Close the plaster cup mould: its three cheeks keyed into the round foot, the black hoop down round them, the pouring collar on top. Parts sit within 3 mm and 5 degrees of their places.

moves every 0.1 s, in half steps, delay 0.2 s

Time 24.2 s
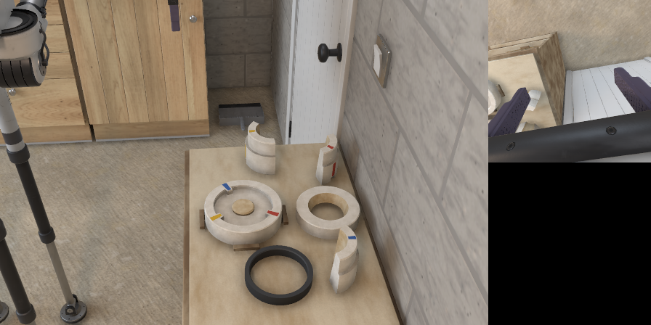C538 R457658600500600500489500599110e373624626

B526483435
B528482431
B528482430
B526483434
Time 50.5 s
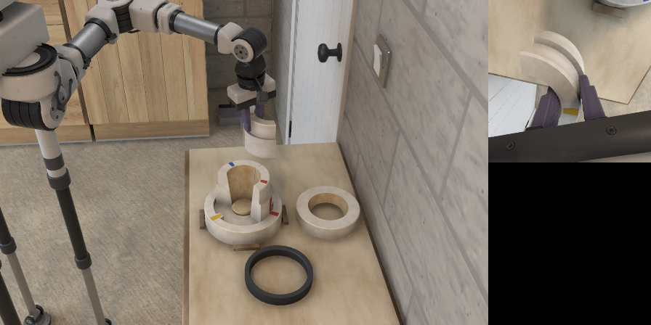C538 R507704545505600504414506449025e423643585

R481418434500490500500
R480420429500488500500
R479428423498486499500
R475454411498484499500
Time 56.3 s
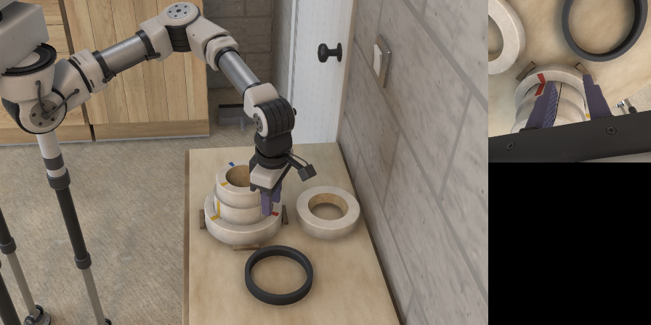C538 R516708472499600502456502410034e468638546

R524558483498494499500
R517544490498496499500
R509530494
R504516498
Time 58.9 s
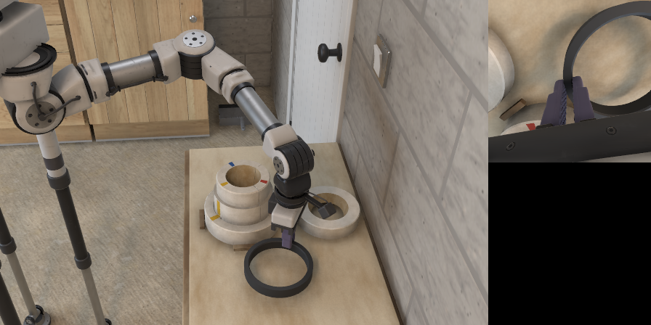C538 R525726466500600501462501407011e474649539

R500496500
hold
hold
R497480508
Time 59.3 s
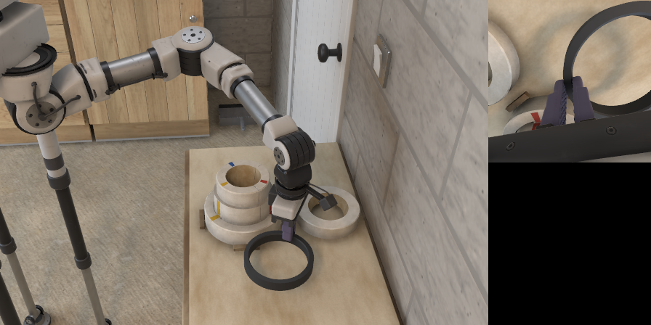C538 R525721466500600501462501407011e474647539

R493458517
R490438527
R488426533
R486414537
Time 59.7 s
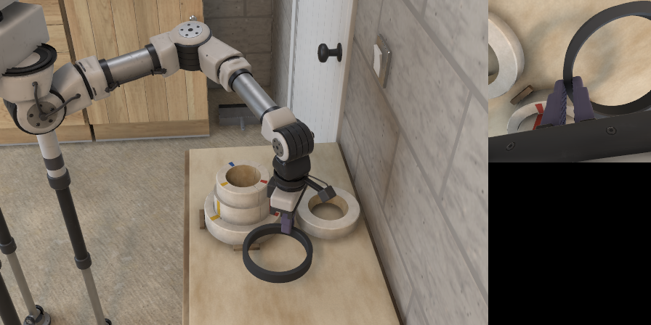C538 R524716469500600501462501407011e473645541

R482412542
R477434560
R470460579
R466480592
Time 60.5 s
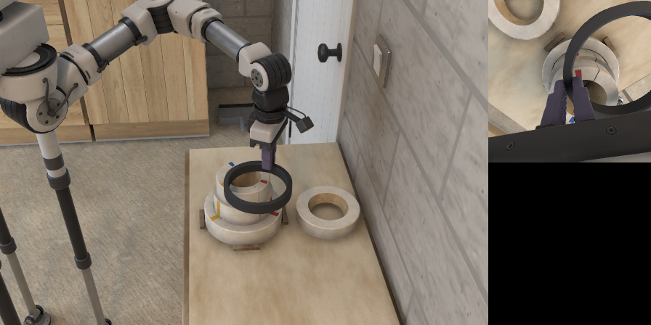C538 R513694496500600501462501407011e455632562

R476504561
R486514537499500502500
R494522515
R499516504
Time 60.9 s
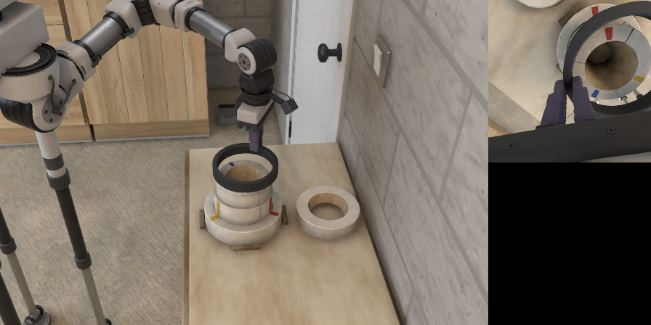C538 R507695511500600501462501407011e442632572

hold
hold
hold
R498500499
R497504498
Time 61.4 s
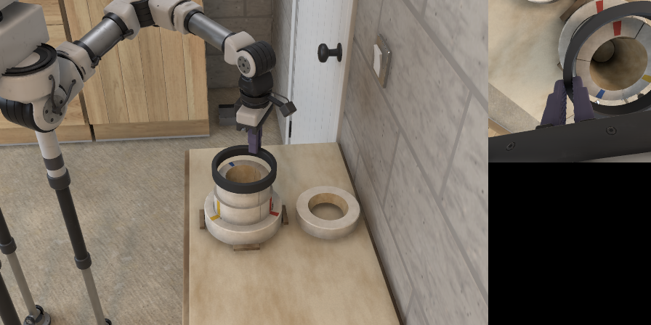C538 R507697512499600500462500407011e441634573

R496508499
R496510499
R498510499
R501510498
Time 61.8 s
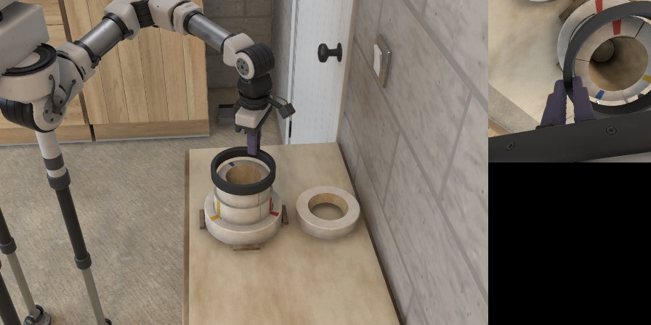C538 R506699512499600501462500407011e441634574

R500512500
R500512500
R500512500
R500510500
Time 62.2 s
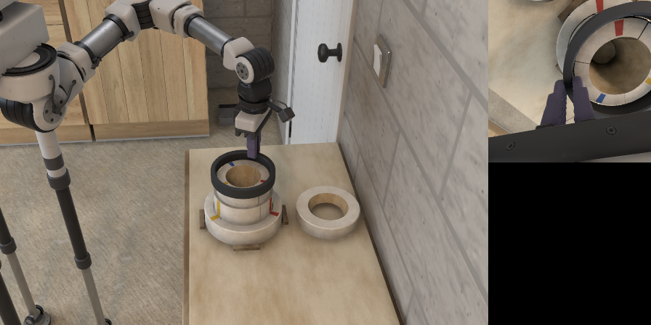C538 R506701512499600500462500407011e441635574

R500510500
hold
hold
hold
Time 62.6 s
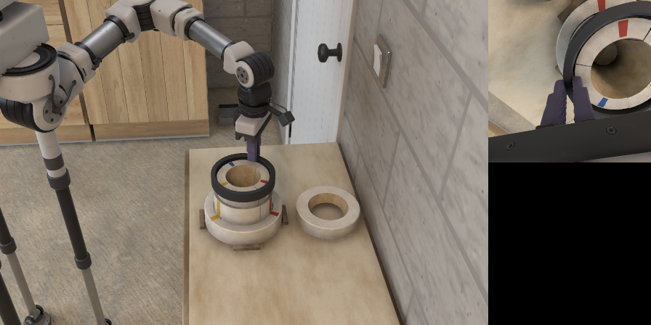C538 R507704512499600500462500407011e441636574

R500500500500500500524
hold
hold
hold
hold
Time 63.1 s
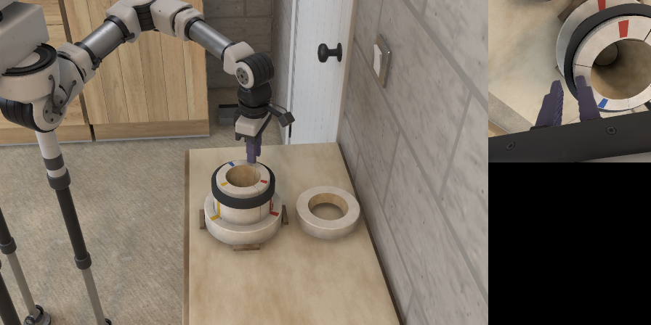C538 R507704512499600501462500407026e442636574

hold
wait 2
R508488499497490500500
R521478498494480501500
R537484497490468503500
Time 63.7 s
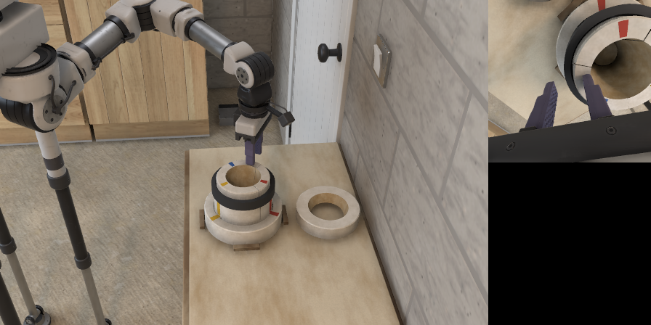C538 R507703512499600500463500407035e441637574

R547498497487458505500
R556508494483450503500
R562516493483444500521
R563536494482442497500
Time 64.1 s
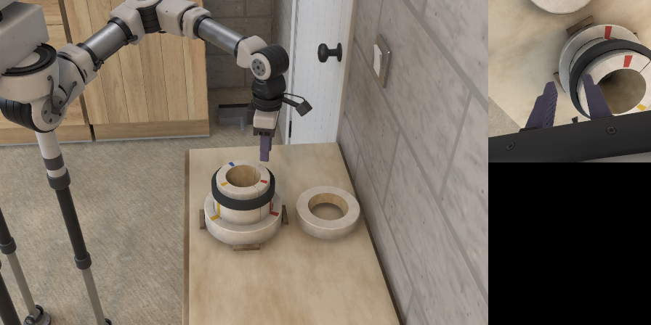C538 R515701511498600492488492401035e444637572

R565556495481444496500
R564568497482446494500
R564568497484448491500
R554558497487454491500
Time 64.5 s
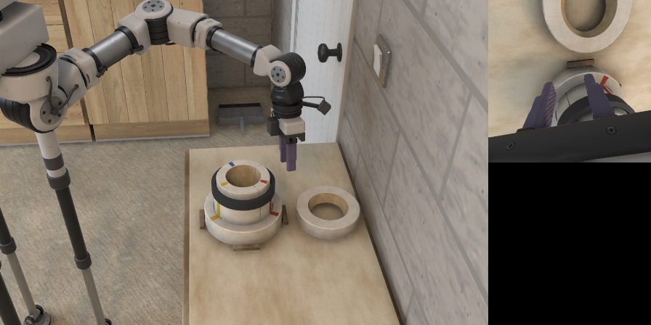C538 R529710510505598479529478407046e449644570

R544548497489462492500
R531538498493474493500
R520530500496484495500
R510516500
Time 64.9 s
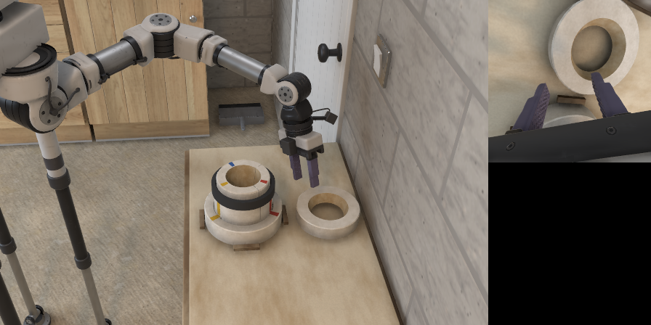C538 R539721509517595474555468423056e451653569

hold
R499500502500500500500
hold
hold
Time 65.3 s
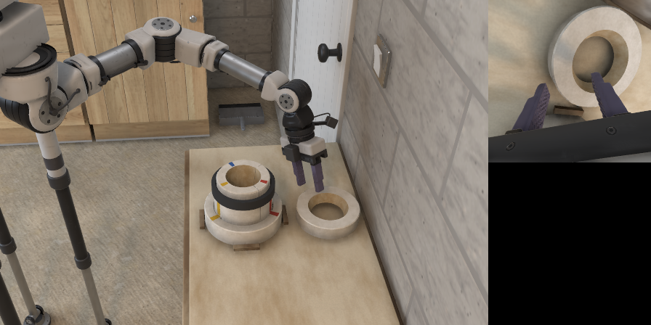C538 R541724509520594473558467425056e452655569

hold
R501524498e504518498
R502544497
R502546497
R503530500500498500460
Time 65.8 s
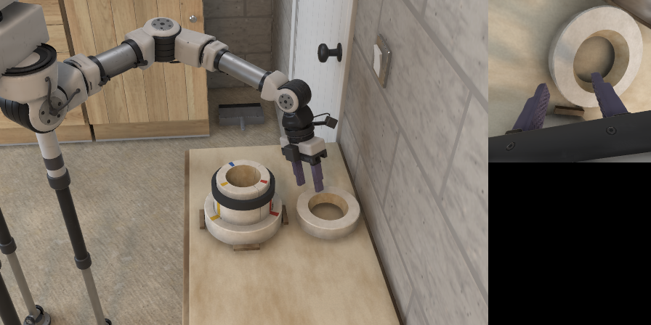C538 R541726509520594474558467425056e452656569

R500516500500498500460
R500508500500500500460
R500502500500500500460
R500500500500500500465
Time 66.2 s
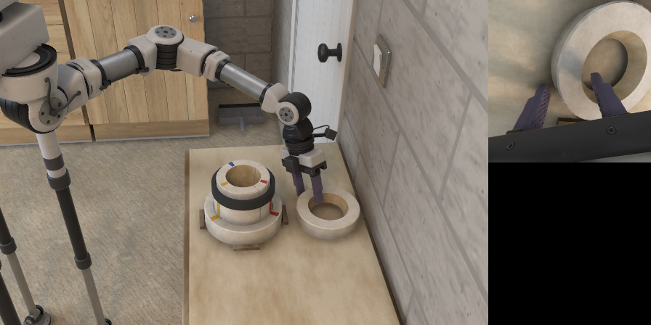C538 R542733509520594473559467426047e453660568

hold
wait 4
R500490500
R500478500500500500500
R501458498
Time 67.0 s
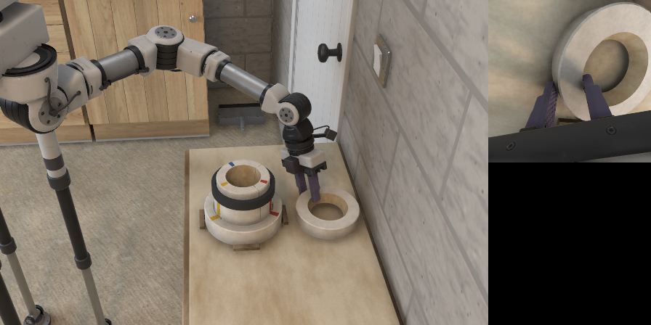C538 R542733509520594474559467426034e453660568

R501448498
R500448500
R499462502
R500478500
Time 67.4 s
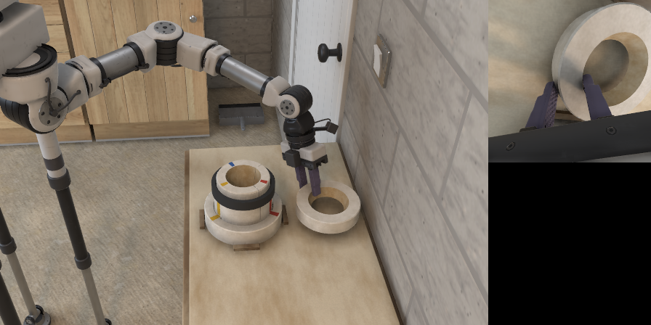C538 R542726509519595474559468426034e453656568

hold
hold
R500498500497500498500
hold
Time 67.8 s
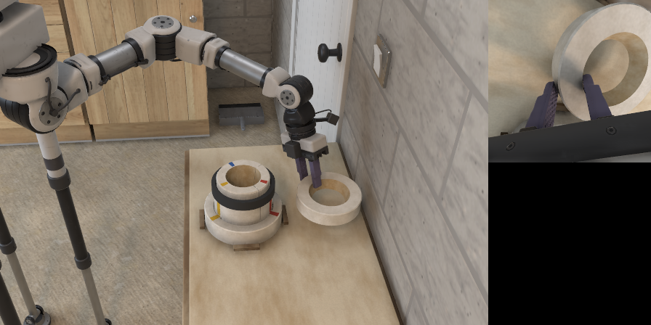C538 R541722509519595474559468426034e452654569

hold
R493478500
R483456500
R471434499
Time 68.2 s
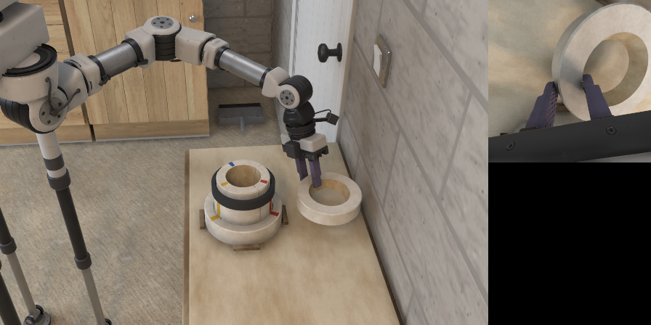C538 R542722509520594473559467426034e452654569

R464420499
R461410499
R454410499
R434432499
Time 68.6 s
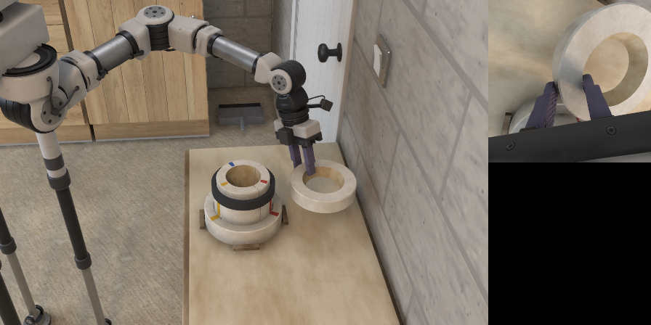C538 R535707509520594474559467426034e446644573

R411460500e438478534
R400480499
R397488500
R398492498
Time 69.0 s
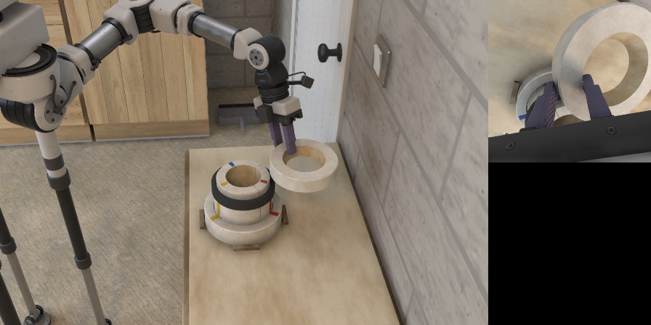C538 R522696509520594474559467426034e437639577

R402492499
R415496498
R432502498
R458514500
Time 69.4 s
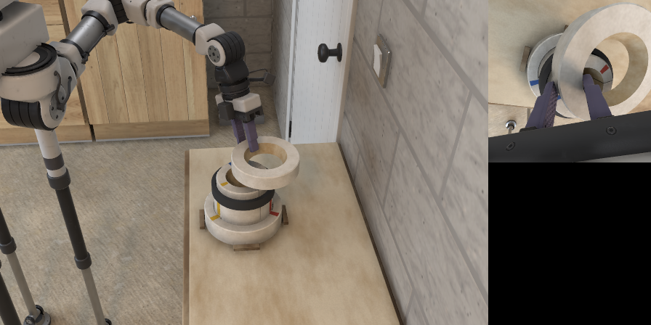C538 R501694509520594474559467426034e421636584

R481520499
R496514499
hold
R500498500497500498500
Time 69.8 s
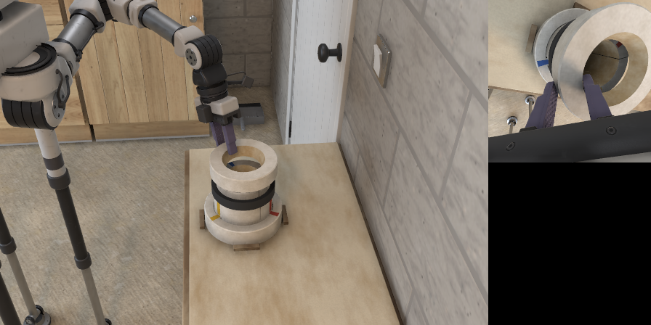C538 R491697509520594474559467426034e414636586

hold
hold
hold
R498502499
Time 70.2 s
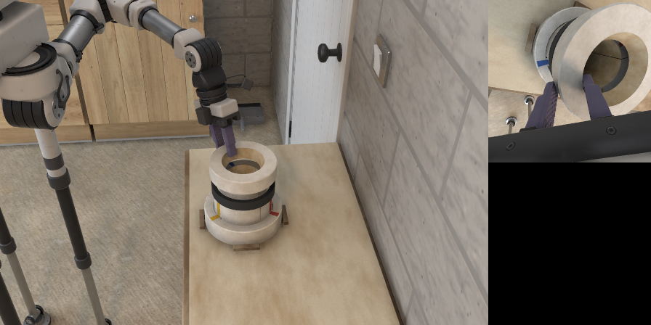C538 R491698509520594473559467426034e414637586

R498506496
R500508497
R501508498
R500510500
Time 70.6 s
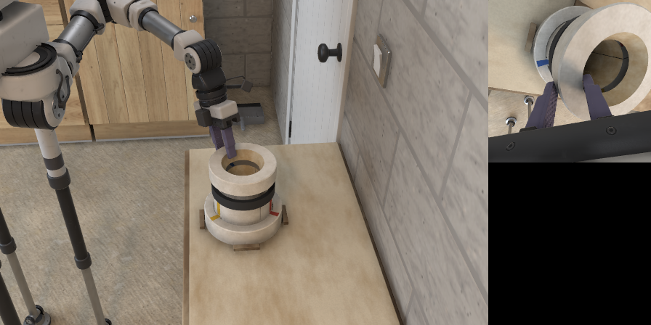C538 R491699508520594473559467426034e414637586

R500510500
R499508502
R500508500
R500506500
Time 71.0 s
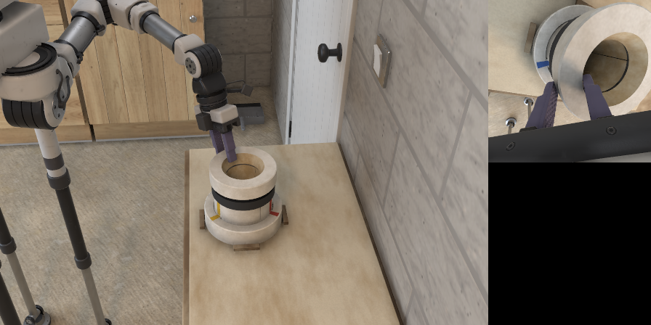C538 R491701508520594473559467426034e414638586

hold
hold
R500498500
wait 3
R500500500500500500521
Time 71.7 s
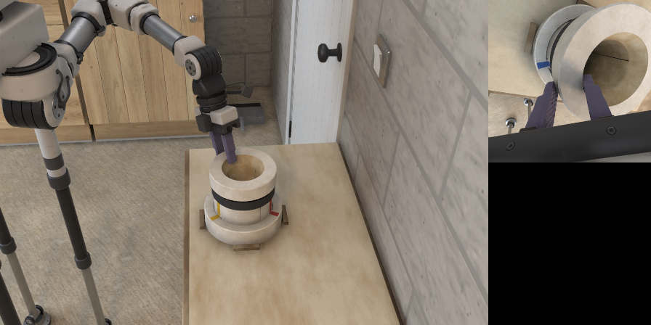C538 R491702508520594473559466426034e414639587

hold
hold
hold
hold
hold
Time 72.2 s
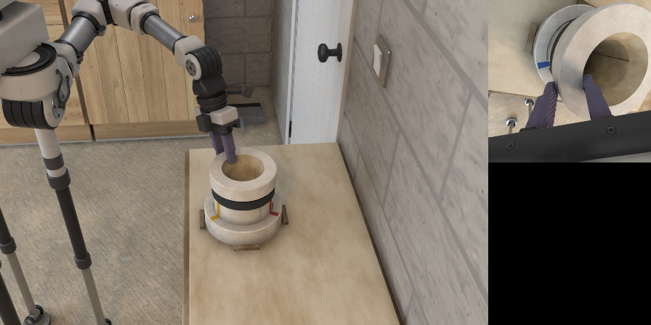C538 R491702508520594474559467426038e415638586

R500498500
R500484500
R497466500
R493444500
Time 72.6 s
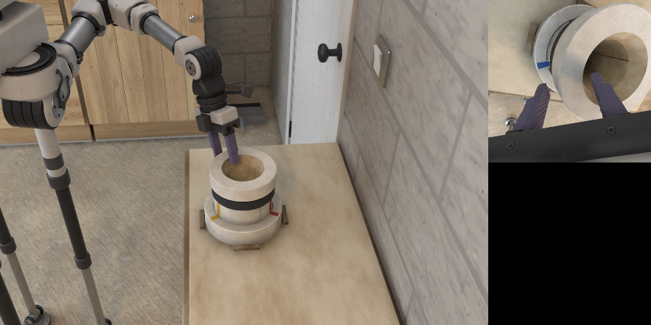C538 R491702508520594473559466426055e414639587

R484428498
R465422497
R446428496
R431442497
